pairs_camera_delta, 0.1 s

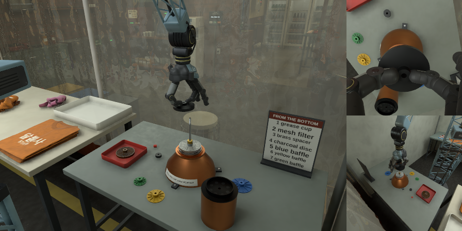R 45 -47 1028, 4 90 42, 86 -25 45, 16, tips 0 -21 157, 30 94 177, 0 18 159, -30 95 176. Camera 693, -3 -91 -42

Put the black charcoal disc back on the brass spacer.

position x=+16 y=+12 z=-34 rotation rx=-0.2 ry=-0.1 rz=+0.3 grip=-15 thumb thumb_x=+0 thumb_y=+14 thumb_z=-7 index index_x=+0 index_y=+0 index_z=+0 middle middle_x=+0 middle_y=-22 middle_z=-13 ring ring_x=+0 ring_y=+0 ring_z=+0
